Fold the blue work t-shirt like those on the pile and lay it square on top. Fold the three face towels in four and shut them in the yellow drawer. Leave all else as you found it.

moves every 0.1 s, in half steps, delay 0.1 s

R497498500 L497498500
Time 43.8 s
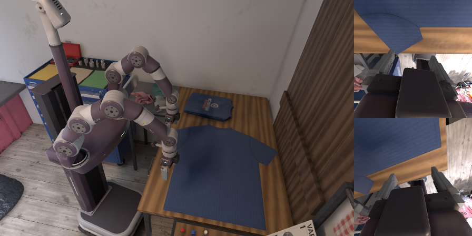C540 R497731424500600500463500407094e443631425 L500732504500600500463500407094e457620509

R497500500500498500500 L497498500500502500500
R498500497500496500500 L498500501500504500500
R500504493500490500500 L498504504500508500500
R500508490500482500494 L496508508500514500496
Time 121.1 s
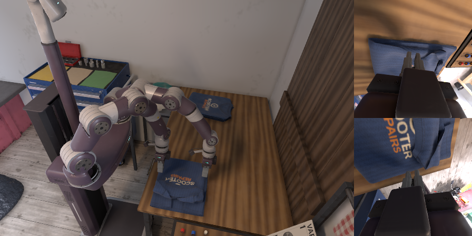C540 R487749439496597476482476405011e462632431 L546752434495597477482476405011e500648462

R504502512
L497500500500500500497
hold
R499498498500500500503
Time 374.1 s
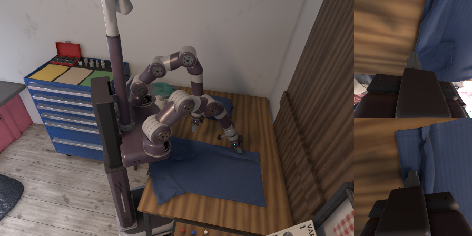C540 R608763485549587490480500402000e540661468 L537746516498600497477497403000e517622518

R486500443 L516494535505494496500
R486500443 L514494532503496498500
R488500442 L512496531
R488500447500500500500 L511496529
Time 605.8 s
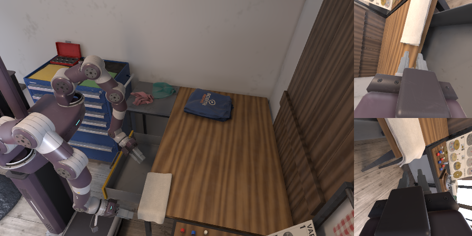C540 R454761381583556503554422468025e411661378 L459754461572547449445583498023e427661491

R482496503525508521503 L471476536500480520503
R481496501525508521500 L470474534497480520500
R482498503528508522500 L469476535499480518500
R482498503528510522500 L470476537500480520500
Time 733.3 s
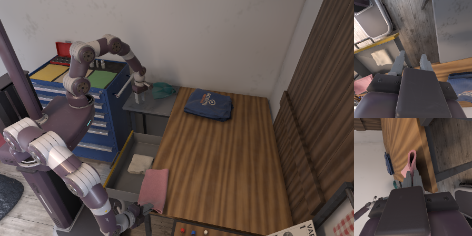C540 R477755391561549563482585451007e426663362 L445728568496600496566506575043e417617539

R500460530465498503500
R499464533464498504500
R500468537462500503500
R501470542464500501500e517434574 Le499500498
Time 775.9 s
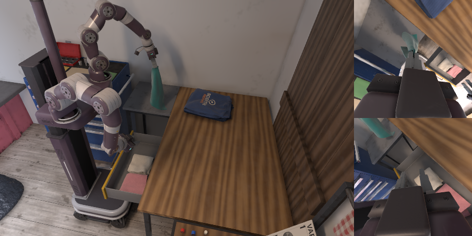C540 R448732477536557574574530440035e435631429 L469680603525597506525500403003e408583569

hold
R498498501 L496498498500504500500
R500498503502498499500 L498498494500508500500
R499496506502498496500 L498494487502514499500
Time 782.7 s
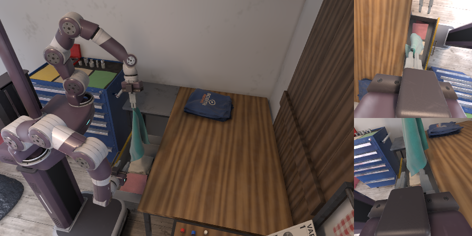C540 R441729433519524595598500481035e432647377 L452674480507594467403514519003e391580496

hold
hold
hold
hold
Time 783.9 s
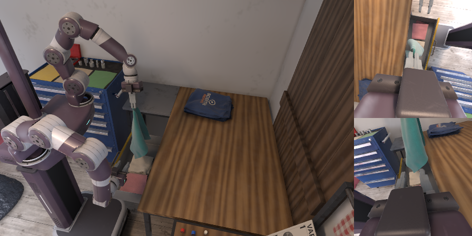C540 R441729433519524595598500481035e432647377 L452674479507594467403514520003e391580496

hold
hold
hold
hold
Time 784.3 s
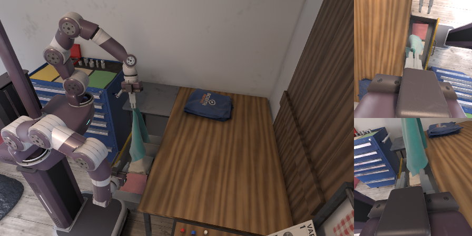C540 R441729433519524595598500481035e432647377 L452674479507594467403514520003e391580496

hold
hold
hold
hold
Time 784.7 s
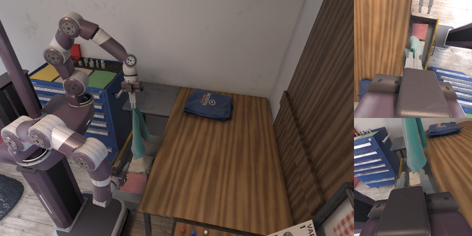C540 R441729433519524595598500481035e432647377 L452674479507594467403514520003e391580496

hold
hold
hold
hold
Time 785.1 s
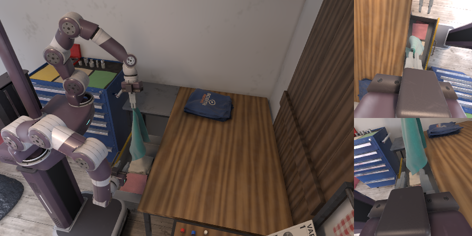C540 R441729433519524595598500481035e432647377 L452674479507594467403514520003e391580496

hold
hold
hold
hold
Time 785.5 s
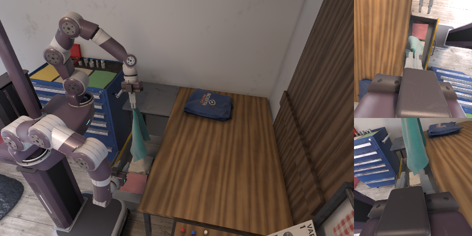C540 R441729433519524595598500481035e432647377 L452674479507594467403514520003e391580496

hold
hold
hold
hold
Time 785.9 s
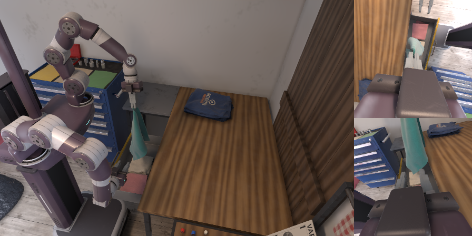C540 R441729433519524595598500481035e432647377 L452674479507594467403514520003e391580496

hold
hold
hold
hold
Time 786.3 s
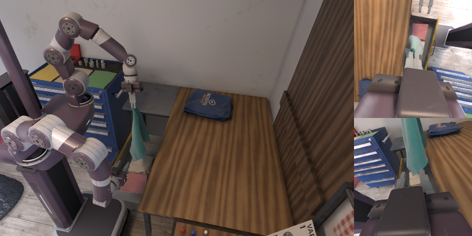C540 R441729433519524595598500481035e432647377 L452674479507594467403514520003e391580496

hold
hold
hold
hold
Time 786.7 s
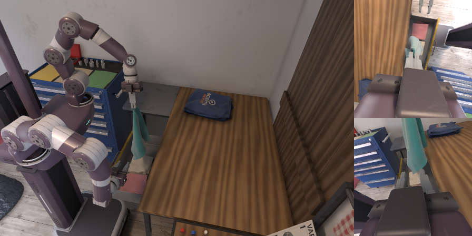C540 R441729433519524595598500481035e432647377 L452674479507594467403514520003e391580496

hold
hold
hold
hold
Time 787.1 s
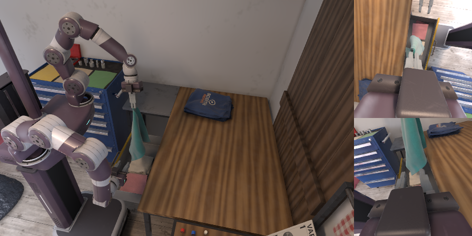C540 R441729433519524595598500481035e432647377 L452674479507594467403514520003e391580496

hold
hold
hold
hold
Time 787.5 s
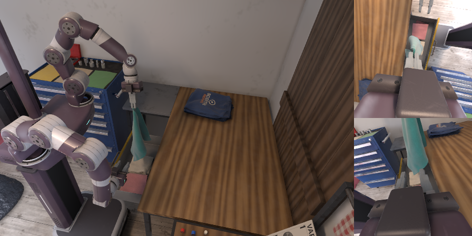C540 R441729433519524595598500481035e432647377 L452674479507594467403514520003e391580496

hold
hold
hold
hold
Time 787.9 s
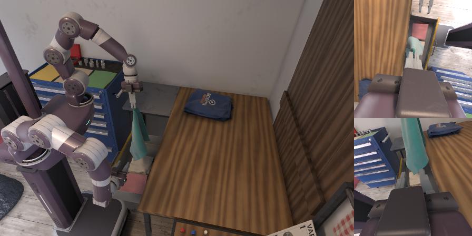C540 R441729433519524595598500481035e432647377 L452674479507594467403514520003e391580496

hold
hold
hold
hold
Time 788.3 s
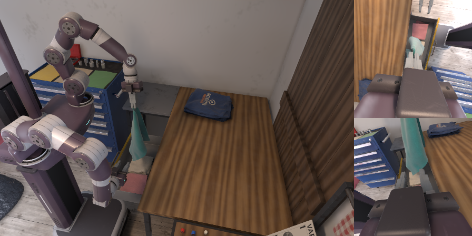C540 R441729433519524595598500481035e432647377 L452674479507594467403514520003e391580496

hold
hold
hold
hold
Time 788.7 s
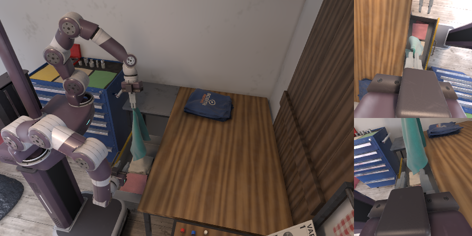C540 R441729433519524595598500481035e432647377 L452674479507594467403514520003e391580496

hold
hold
hold
hold
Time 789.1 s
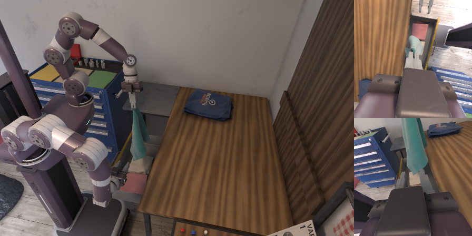C540 R441729433519524595598500481035e432647377 L452674479507594467403514520003e391580496

L497498500500498500500
L498498501500494500500
R498498501500502500500 L498498501500486500500
R497500502 L500498500501480502500
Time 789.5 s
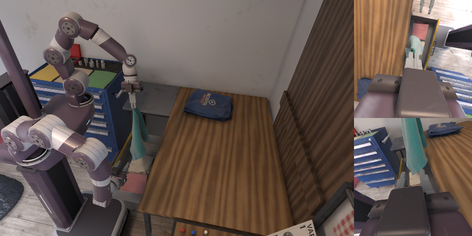C540 R441729433519524595598500480035e432647377 L452674479508594468402514516003e391580496

R495500504500504500500 L499498498500474503500
R498500504500504500500 L500498500500468503500
R498498504500504500500 L500498500500464503500
R498498504500504500500 L500498500500462503500
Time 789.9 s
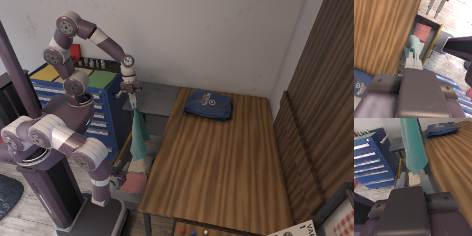C540 R441729434521524595598500478035e432647377 L452674479513594470401512494003e389579496

R498500504500506500500 L500498500501464502500
R498500504 L500500500501464502500
R498500504499504498500 L500498500500464503500
R498500504499506498500 L500498500500466503500
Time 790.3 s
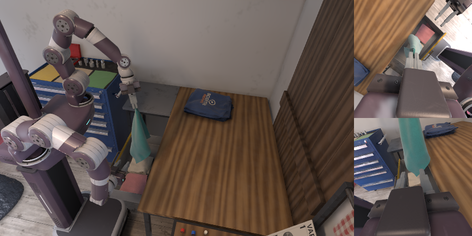C540 R440729434525524594597500474035e432647378 L453674479519595475406510466003e387578495

L501498502500464503500
R495498504500504500500 L501498502500464503500
R498500504500506500500 L500498500500464503500
R498500504 L500498500500464503500
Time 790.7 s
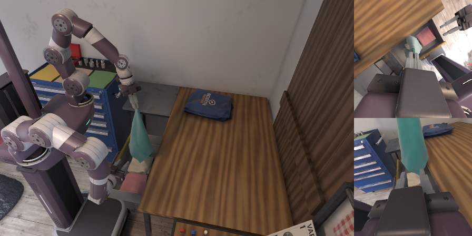C540 R440730435528524593596500471035e432648378 L454674479523595480419507442003e386577495

R498500504500504500500 L500498500498464504500
R498498504500506500500 L500498500497464502500
R496498505500506500500 L500500500498464501500
R496500505500504500500 L500500500500464503500
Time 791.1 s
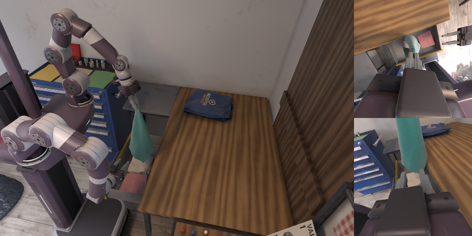C540 R440730436532524592594500467035e432648379 L454674479525596486438505422003e386576495

R498500504500504500500 L500498500500464503500
R498500504500504500500 L502498499500464503500
R496498505500504500500 L500498500498464501500
R498500504500506500500 L500498500497464502500
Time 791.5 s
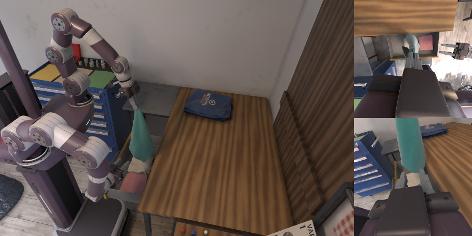C540 R440730437535524591593500464035e432649380 L455675479526596493462503408003e387576494

R497500502 L500498500497464502500
R497500502500504500500 L500498500498464501500
R498498504499506498500 L500498500498464501500
R496498505499506498500 L500500500497464502500
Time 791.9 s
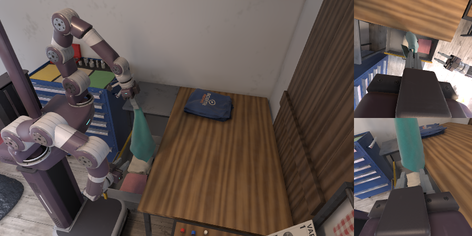C540 R440730438538524589592500461035e432650381 L456674479526597498488501401003e388576493

R498500504500504500500 L500500500497464502500
R498500504500504500500 L500498500498466501500
R498500504500504500500 L498498501498470501500
L498498501498476501500
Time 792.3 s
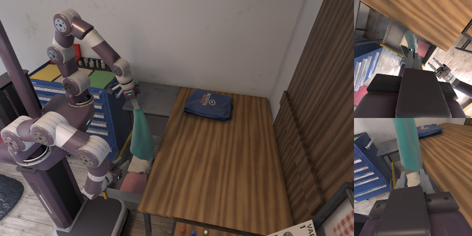C540 R440731439541525588590500457035e432650383 L456675479524597503515500401003e389576492

R497498502500502500500 L500498500498484501500
L498498501500492500500
L497498500500496500500
hold
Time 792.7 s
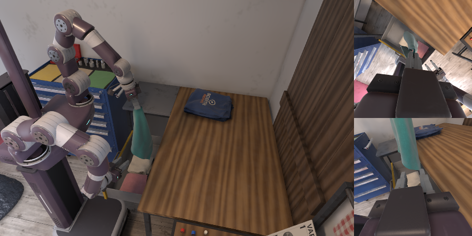C540 R440731439542525587590500456035e432650383 L456675479523597505525499403003e390577492

hold
hold
L498498501500496500500
R498500501500502500500 L498498501500492500500
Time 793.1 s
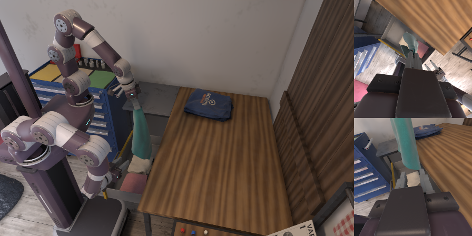C540 R440730439542525587590500456035e432650383 L456675478523597505526499404003e390577492

R497500502 L498500501500486500500e509494496
R497498502500502500500 L500500500498480501500
R497500502500504500500 L500498500497474500500
R497500502500506500500 L500498500497468500500
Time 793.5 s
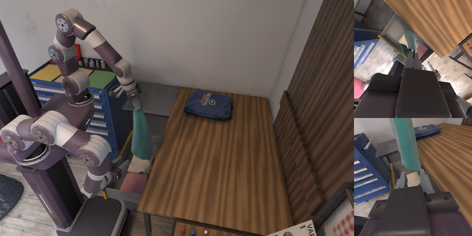C540 R440731439544524587589500455035e432651384 L457675478521597507538499408003e392576491

R498498504 L500498500498464501500
R496500505502504499500 L500500500498464501500
R498500504502506499500 L500498500497464500500
R497500502500506500500 L500498500497466500500
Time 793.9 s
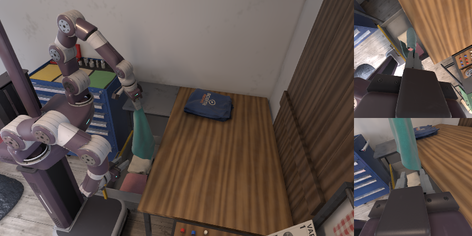C540 R439731440547524585588500452035e432652385 L457675478518598511562498421003e394577490

R497500502500506500500 L500498500498466501500
R496500505500504500500 L500498500498464501500
R498500504499504498500 L500500500497464500500
R498498504499504498500 L502500499497464500500
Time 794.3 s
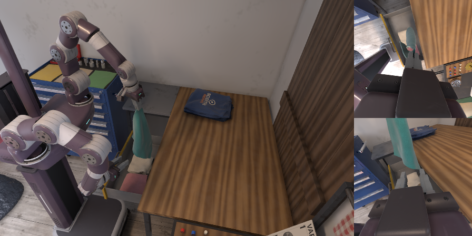C540 R439731441550524583586500448035e432653387 L458675478514598514581497441003e397577489

R498498504500506500500 L500498500497464500500
R498500504 L500498500497466500500
R496500505500504500500 L500498500497466500500
R496500505500506500500 L500498500497464500500
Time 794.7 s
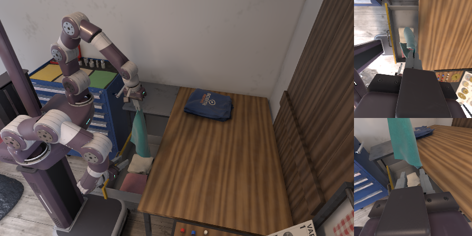C540 R439731442553524581584500445035e432654389 L458675478510598515594496465003e399578488

L501498502497464500500
R498498504500504500500 L501500502497464500500
R498498504500506500500 L500500500497464500500
R498500504 L500498500499466498500
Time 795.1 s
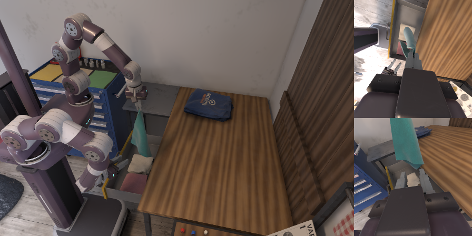C540 R439731442556524579582500442035e432654392 L459675478506599515600495493003e401579488

R497500502500504500500 L500498500499464498500
R497500502500506500500 L499498498497464500500
R496500505 L500498500497464500500
R498500504499504498500 L500498500499466498500
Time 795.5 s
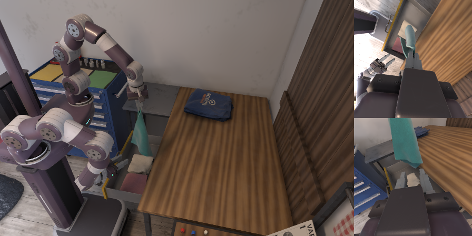C540 R439732443559524577579500439035e432655394 L459675478502599515598495520003e403579487

R498500504499506498500 L502500499499466498500
R498498504500506500500 L502500499499464498500
R498498504 L500498500499464498500
R498500504500504500500 L500498500498466497500
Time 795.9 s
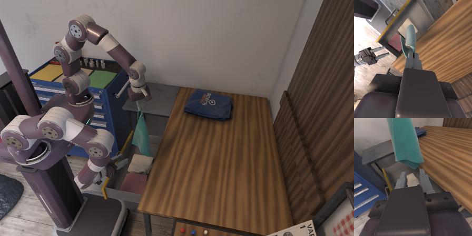C540 R439732444562524575577500437035e432656398 L460675478499599514589494546003e405580487

R497500502 L500498500496470498500
R497498502500504500500 L498498501497476500500
L498498501500486500500
R498498501 L497498500500492500500
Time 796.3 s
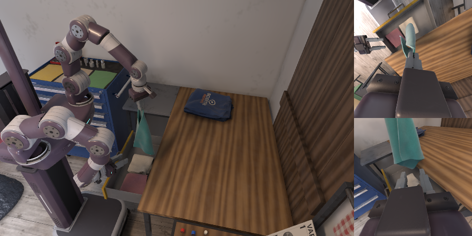C540 R439732445564525573576500434035e432657401 L460675478497599512577495563003e406580487

hold
L497498500500498500500
hold
hold
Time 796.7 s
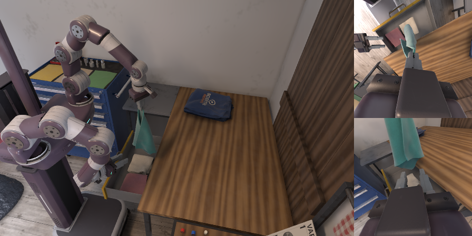C540 R439732445564524573575500434035e432657401 L460675478497599512575495565003e407580487

hold
hold
hold
hold
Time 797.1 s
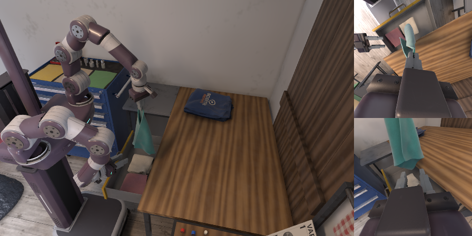C540 R439732445564524573575500434035e432657401 L460675478497599512575495565003e407580487

hold
hold
hold
hold
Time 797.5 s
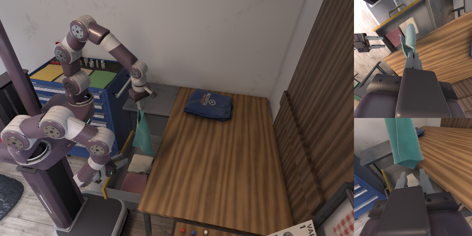C540 R439732445564524573575500434035e432657401 L460675478497599512575495565003e407580487

hold
hold
hold
hold
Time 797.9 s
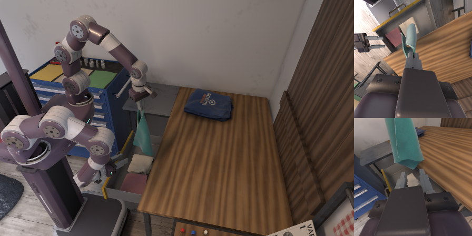C540 R439732445564524573575500434035e432657401 L460675478497599512575495565003e407580487

hold
hold
hold
hold
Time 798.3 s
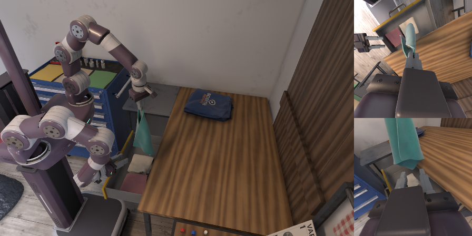C540 R439732445564524573575500434035e432657401 L460675478497599512575495565003e407580487

hold
hold
hold
hold
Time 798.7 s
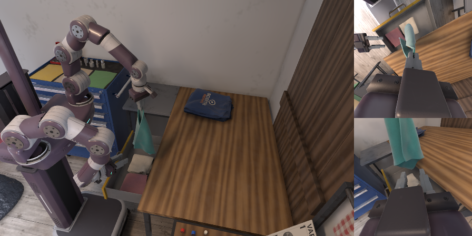C540 R439732445564524573575500434035e432657401 L460675478497599512575495565003e407580487

hold
hold
hold
hold
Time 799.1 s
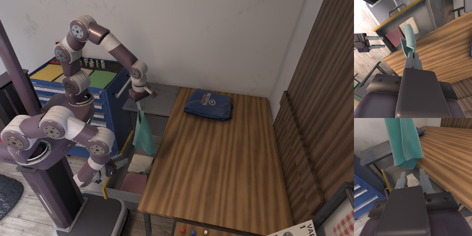C540 R439732445564524573575500434035e432657401 L460675478497599512575495565003e407580487

hold
hold
hold
hold
